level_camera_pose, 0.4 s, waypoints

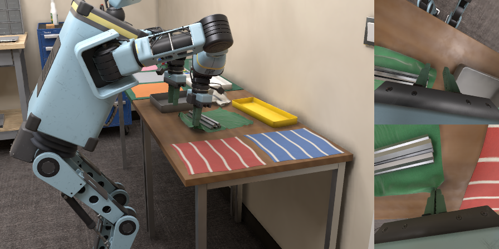R 26 559 1581, -14 99 -8, 50 0 -87, 2. L -67 525 1759, -10 99 -6, -50 0 87, 33. Base. Camera 1381, 0 34 94, 100 1 0
R506640645486599492550500413002 L483631690490599494450500587033 B500500500

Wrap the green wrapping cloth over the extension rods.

R503645643498600499550500413000 L481633688500600499450501587033
